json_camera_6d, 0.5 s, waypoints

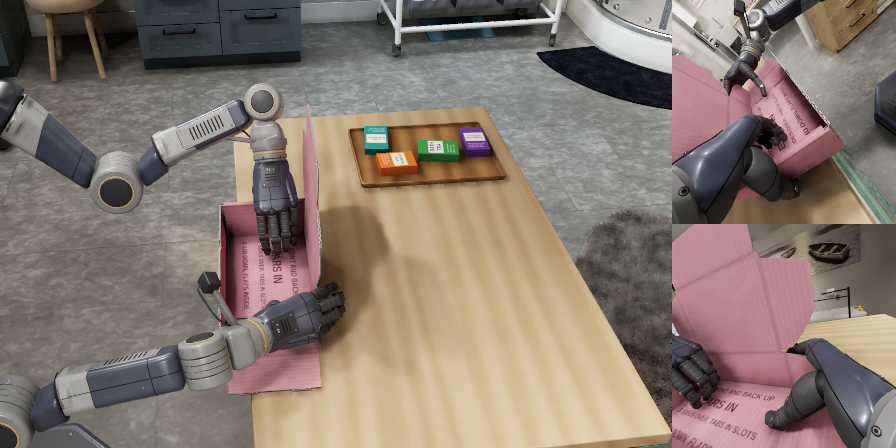R -54 123 1301, 12 -9 99, 94 -30 -14, 86, tips 13 -1 124, 20 102 125, 3 99 125, -13 100 122, -27 90 109. L -120 19 1460, 4 77 64, -11 -63 77, 64, tips 16 -7 124, 22 -85 125, 4 -87 125, -12 -87 121, -27 -86 110. Base. Camera 1783, 1 -79 -61
{"right": {"position": [-0.054, 0.123, 1.301], "rotation": [-0.307, -0.950, -0.054, 0.944, -0.297, -0.141], "gripper": 0.086, "thumb": [0.013, -0.001, 0.124], "index": [0.020, 0.102, 0.125], "middle": [0.003, 0.099, 0.125], "ring": [-0.013, 0.100, 0.122], "little": [-0.027, 0.090, 0.109]}, "left": {"position": [-0.120, 0.019, 1.460], "rotation": [-0.993, 0.099, -0.058, -0.108, -0.630, 0.769], "gripper": 0.064, "thumb": [0.016, -0.007, 0.124], "index": [0.022, -0.085, 0.125], "middle": [0.004, -0.087, 0.125], "ring": [-0.012, -0.087, 0.121], "little": [-0.027, -0.086, 0.110]}, "base": [0.000, 0.000, 0.000]}

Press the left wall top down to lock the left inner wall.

{"right": {"position": [-0.053, 0.130, 1.288], "rotation": [-0.188, -0.982, 0.015, 0.982, -0.189, -0.020], "gripper": 0.096, "thumb": [0.013, -0.009, 0.124], "index": [0.021, 0.102, 0.125], "middle": [0.004, 0.101, 0.125], "ring": [-0.012, 0.102, 0.122], "little": [-0.028, 0.101, 0.104]}, "left": {"position": [-0.121, 0.028, 1.468], "rotation": [-0.993, 0.097, -0.060, -0.109, -0.652, 0.750], "gripper": 0.066, "thumb": [0.015, -0.007, 0.124], "index": [0.021, -0.090, 0.126], "middle": [0.003, -0.087, 0.125], "ring": [-0.012, -0.087, 0.121], "little": [-0.028, -0.089, 0.109]}, "base": [0.000, 0.000, 0.000]}
